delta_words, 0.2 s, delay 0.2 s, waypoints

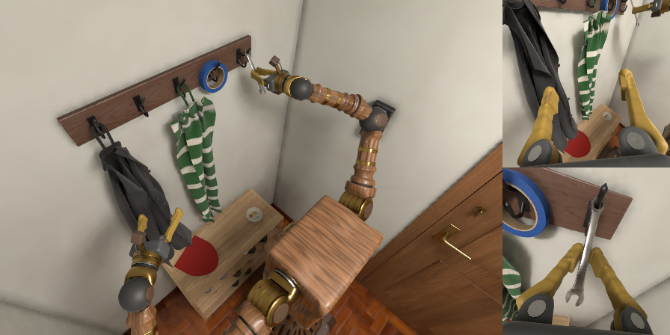R 28 536 871, -68 17 71, 72 -1 69, 12. L -249 659 339, 1 13 99, 96 -29 3, 100. Camera 2155, 1 79 62, 100 -1 0

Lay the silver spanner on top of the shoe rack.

R right 20 up 40 near 20 tipnear 6 tipright 5 close 12 L down 1 tipaway 0
